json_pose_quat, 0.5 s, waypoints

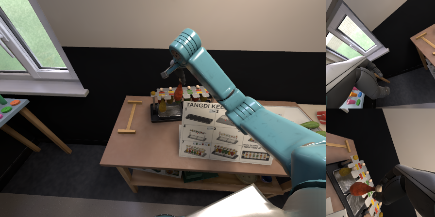R 557 -273 305, 0 -37 -93, 100 -3 1, 7, tips 16 31 124, 16 62 125, 7 45 63. L 489 373 334, 0 0 -100, -100 0 0, 20, tips 15 -22 124, 15 -71 126, 6 -43 74. Base. Head -20 46. Camera 118 -27 629, 66 -24 -71, -34 -94 0
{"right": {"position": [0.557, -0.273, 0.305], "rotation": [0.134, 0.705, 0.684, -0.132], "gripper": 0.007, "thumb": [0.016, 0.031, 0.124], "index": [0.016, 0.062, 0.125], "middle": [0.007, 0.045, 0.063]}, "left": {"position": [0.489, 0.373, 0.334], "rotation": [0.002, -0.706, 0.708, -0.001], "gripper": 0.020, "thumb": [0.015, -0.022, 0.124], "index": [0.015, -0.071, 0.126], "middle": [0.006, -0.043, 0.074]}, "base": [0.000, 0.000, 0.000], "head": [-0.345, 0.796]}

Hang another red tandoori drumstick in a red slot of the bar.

{"right": {"position": [0.561, -0.236, 0.217], "rotation": [0.141, 0.784, 0.582, -0.165], "gripper": 0.000, "thumb": [0.016, 0.037, 0.122], "index": [0.016, 0.056, 0.123]}, "left": {"position": [0.489, 0.372, 0.334], "gripper": 0.021}, "head": [-0.343, 0.796]}
